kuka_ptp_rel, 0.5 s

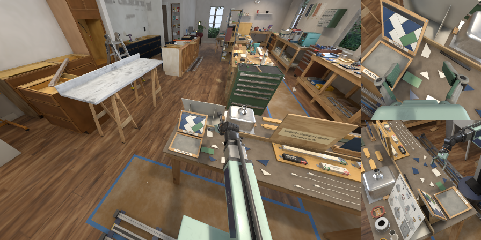R joints -8 93 65 2 17 -48 149, 723 147 1050, 67 32 -67, 51 -86 10, 96. Torso joints 688. Base. Camera 35 196 1685, 71 23 -66, 31 -95 0

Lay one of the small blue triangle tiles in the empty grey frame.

PTP_REL {A1 0.83, A2 -2.14, A3 -17.4, A4 1.7, A5 2.96, A6 7.01, A7 3.08}
